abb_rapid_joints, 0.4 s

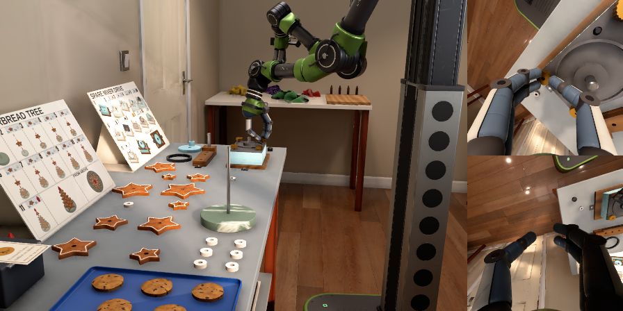R joints 25 -4 132 -45 -112 -121, 347 -427 1163, 3 -4 -100, 29 96 -3, 27, tips 0 -23 145, 12 21 146, -12 21 146. L joints -48 23 62 -22 -82 -97, 422 -165 940, -27 -16 -95, 80 51 -31, 11, tips 0 14 145, 12 -14 147, -12 -14 147. Torso joints 836. Base. Camera 445 1555 1302, 4 -97 -25, -100 -5 1
T_ROB_R: MoveAbsJ [24.8,-3.5,132.0,-44.7,-111.6,-120.7], vmax, fine, tool0;
T_ROB_R: g_MoveTo 26.6;
T_ROB_R: Set_thumb [0.0,-22.7,145.3];
T_ROB_R: Set_index [11.5,21.0,146.3];
T_ROB_R: Set_middle [-11.5,21.0,146.5];
T_ROB_L: MoveAbsJ [-48.4,22.5,62.0,-21.9,-81.7,-96.9], vmax, fine, tool0;
T_ROB_L: g_MoveTo 10.8;
T_ROB_L: Set_thumb [0.0,14.1,144.6];
T_ROB_L: Set_index [11.5,-13.7,146.7];
T_ROB_L: Set_middle [-11.5,-13.8,146.6];
Set_torso [836.1];
Set_base [0.0,0.0,0.0];

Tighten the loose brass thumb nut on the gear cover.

T_ROB_R: MoveAbsJ [24.8,-3.7,132.2,-44.7,-111.6,-120.7], vmax, fine, tool0;
T_ROB_R: g_MoveTo 27.0;
T_ROB_R: Set_thumb [0.0,-22.9,145.4];
T_ROB_R: Set_index [11.5,21.1,146.2];
T_ROB_R: Set_middle [-11.5,20.6,146.2];
T_ROB_L: MoveAbsJ [-49.2,23.0,61.3,-7.4,-62.6,-160.7], vmax, fine, tool0;
T_ROB_L: g_MoveTo 0.0;
T_ROB_L: Set_thumb [0.0,4.4,141.4];
T_ROB_L: Set_index [11.5,-6.5,143.9];
T_ROB_L: Set_middle [-11.5,-6.0,143.6];
Set_base [-0.1,-0.1,0.0];
